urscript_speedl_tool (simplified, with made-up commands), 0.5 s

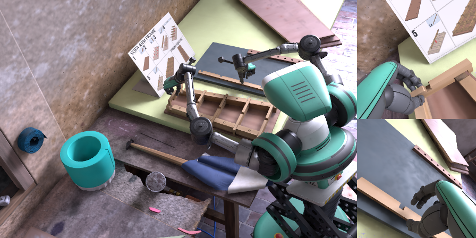R 188 1343 1571, 0 100 1, 48 -1 88, 28, tips 15 25 125, 24 68 125, 7 69 125, -10 40 66, -22 39 60. L -177 1299 1457, 2 100 4, 91 -1 -42, 7, tips 15 -36 124, 24 -58 125, 6 -58 125, -10 -43 55, -22 -42 50. Base. Camera 1445, -9 71 70, 99 12 0

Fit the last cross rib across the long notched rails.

right: speedl(in_tool([0.000, 0.000, 0.000, 0.00, 0.00, 0.00]), a=5)
right: rq_move(180)
right: set_thumb([0.000, 0.000, 0.000])
right: set_index([0.000, 0.000, 0.000])
right: set_middle([0.000, 0.000, 0.000])
right: set_ring([0.000, 0.000, 0.000])
right: set_little([0.000, 0.000, 0.000])
left: speedl(in_tool([-0.002, -0.013, 0.040, -0.01, -0.01, -0.06]), a=5)
left: rq_move(255)
left: set_thumb([0.000, 0.000, 0.000])
left: set_index([0.000, 0.000, 0.000])
left: set_middle([0.000, 0.000, 0.000])
left: set_ring([0.000, 0.000, 0.000])
left: set_little([0.000, 0.000, 0.000])
set_base([0.000, 0.000, 0.000])
